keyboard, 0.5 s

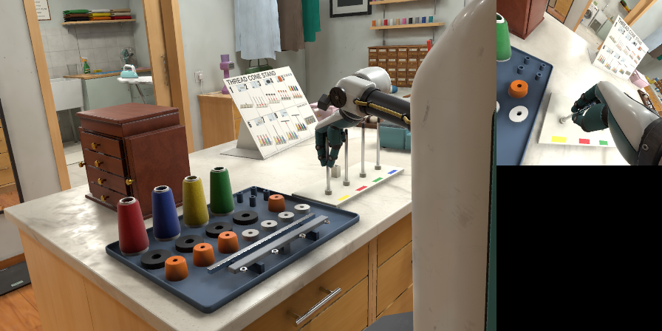R 173 318 1037, -5 100 4, -47 -6 88, 0, tips 15 38 124, 24 51 125, 6 51 125, -10 41 60, -22 41 54. Base. Camera 416, -2 29 96, 100 7 0

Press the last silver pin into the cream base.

> d2 f10
